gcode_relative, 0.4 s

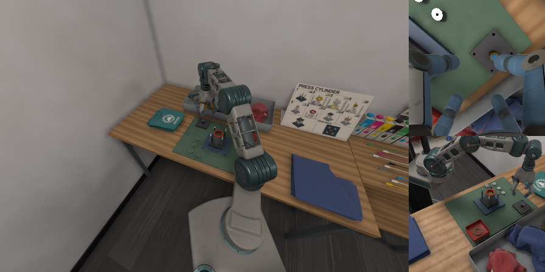R 699 16 164, -1 0 -100, 84 -55 -1, 72, tips 0 -46 157, 46 0 157, 0 46 157, -46 0 158. Base. Camera 16 149 733, 64 -12 -76, -18 -98 0

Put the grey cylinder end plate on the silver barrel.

G91 G1 X31.8 Y8.8 Z-36.4 A0.0 B0.0 C0.0 S72.0
